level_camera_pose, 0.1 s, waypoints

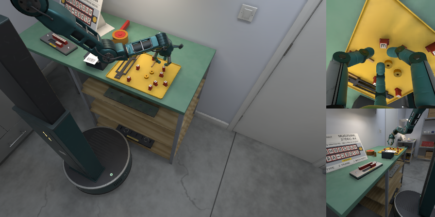R 42 855 930, -2 99 14, -38 12 -92, 29, tips 0 -23 152, 20 11 153, -19 11 152. Base. Camera 1836, 4 82 56, 100 -5 0
R511714482498599514462512408029t500500500i500500500m500500500 B500500500

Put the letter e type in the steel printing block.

R511720482498599513463512408028i499499500
